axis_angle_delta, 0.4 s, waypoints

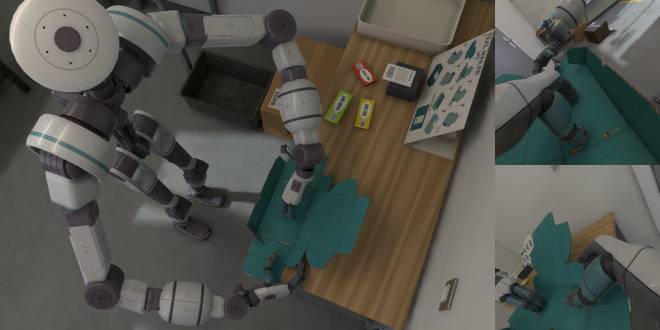R 636 -182 821, -4 95 -30, 100 4 -1, 76, tips 21 10 153, 30 106 155, 6 106 155. L 570 47 802, 1 0 -100, 1 100 0, 75, tips 21 -11 153, 30 -107 154, 6 -106 154. Base. Camera 783 -402 2535, -23 28 -93, 91 39 -11

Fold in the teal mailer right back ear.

right position: -4.0 2.1 1.9; rotation: -0.01 -0.02 1.00 16.7; gripper: 7.6; thumb: 0.0 0.0 0.0; index: 0.0 0.0 0.0; middle: 0.0 0.0 0.0
left position: -0.3 0.2 -1.4; rotation: 0.91 0.42 -0.01 0.9; gripper: 7.4; thumb: 0.1 0.0 0.0; index: 0.0 0.1 0.0; middle: 0.0 0.0 0.1
base: 0.0 0.0 0.0
